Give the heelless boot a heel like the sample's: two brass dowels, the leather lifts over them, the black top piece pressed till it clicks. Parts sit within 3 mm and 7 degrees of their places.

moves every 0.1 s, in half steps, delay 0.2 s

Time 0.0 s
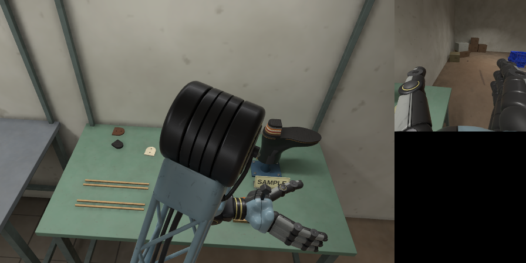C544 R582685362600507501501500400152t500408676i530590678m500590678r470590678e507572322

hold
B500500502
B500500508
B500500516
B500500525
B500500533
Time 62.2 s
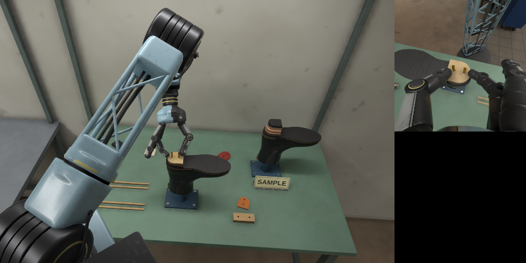C544 R485714444510569428401500486036t500469676i530598675m500529678r470602674e488585413

R500500500t500505498i500512493m500489496r500513492
R500492500t500492500i500516490m500507499r500520485
R500478500t500488500i500522485m500513500r500517487e506486490
R500452500t500487500i500514489m500516501
R503434505500494500500t500492500i500510492m500509500r500506495
R513438530500482500500t500497500i500505496m500503500
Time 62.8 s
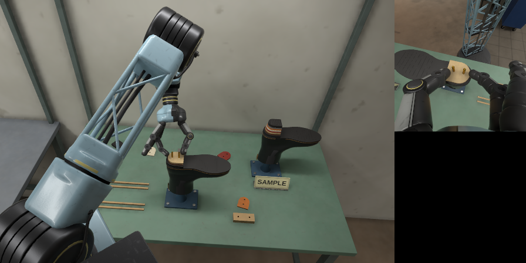C544 R485712445510569428401500486046t500463676i530614665m500533677r470614666e489584412

R524454554498468500500
R537476574498462500500r500506495
R543492581498460498500
R549506581498460498500
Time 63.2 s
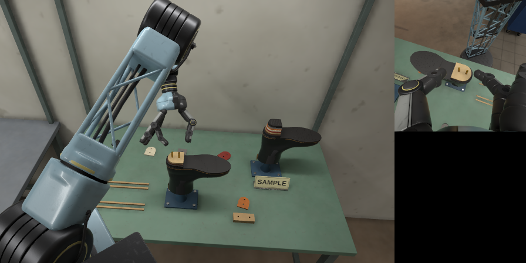C544 R488700450518569430404499474062t500456676i530625657m500542678r470616665e486578411

R551516581499460496500r500505496
R552524578499460496500r500505496
R554532574500460498500r500505496
R556542565500460498500r500504496e494546520
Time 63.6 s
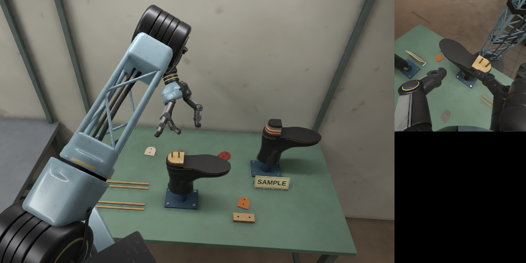C544 R500701470539568438416499445062t500456676i530625657m500542678r470620661e479588419

R556548559502458498500e501540514
R554554549502458498500r500503497
R553558543502460500500r500505496
R551562538504460501500
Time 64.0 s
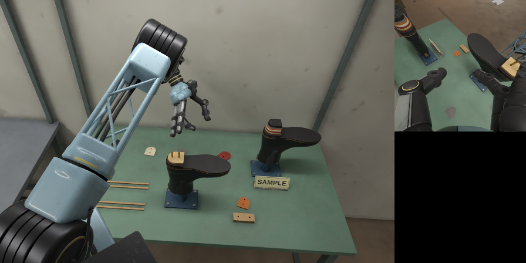C544 R512709484555567451435498424062t500456676i530625657m500542678r470621660e479598423

R550568530504458501500r500502498
R546568524504458501500
R540568522503460503500
R537568518503460505500
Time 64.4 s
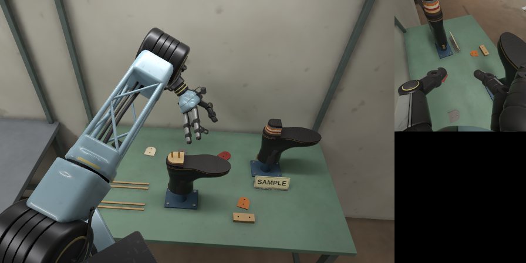C544 R522721491565568467456499410062t500456676i530625657m500542678r470625657e481602423

R536568514503460505500
R534564513503460505500
R529564512502460508500
R529564510502460508500
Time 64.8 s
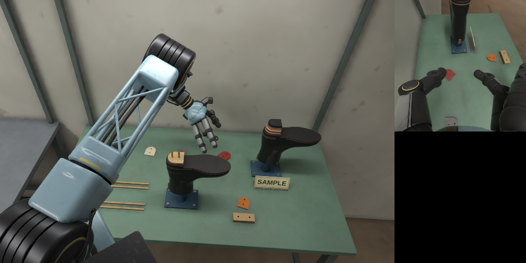C544 R530735496570570487483499402062t500456676i530625657m500542678r470625657e485605422

R526562508502460508500
R523562509500460508500
R522562507500460508500
R522564507500460508500
